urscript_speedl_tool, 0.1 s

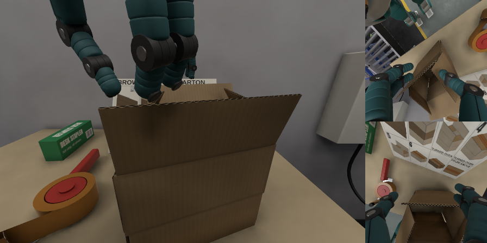R -40 8 388, -6 98 17, 92 -1 40, 114, tips 0 -66 145, 12 65 147, -12 65 147. L -43 5 119, 23 97 9, -79 13 60, 51, tips 0 35 145, 12 -33 146, -12 -34 146. Base. Head 0 20. Camera 301, 0 34 94, 100 0 0

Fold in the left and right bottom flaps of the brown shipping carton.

speedl(in_tool([-0.022, 0.003, 0.069, 0.00, 0.00, 0.00]), a=5) # right
rq_move(24) # right
set_thumb([0.000, 0.000, 0.000]) # right
set_index([0.000, 0.000, 0.000]) # right
set_middle([0.000, 0.000, 0.000]) # right
speedl(in_tool([-0.003, 0.020, 0.084, 0.00, 0.01, -0.04]), a=5) # left
rq_move(152) # left
set_thumb([0.000, 0.000, 0.000]) # left
set_index([0.000, 0.000, 0.000]) # left
set_middle([0.000, 0.000, 0.000]) # left
set_base([0.000, 0.000, 0.00])
set_head([0.00, 0.00])
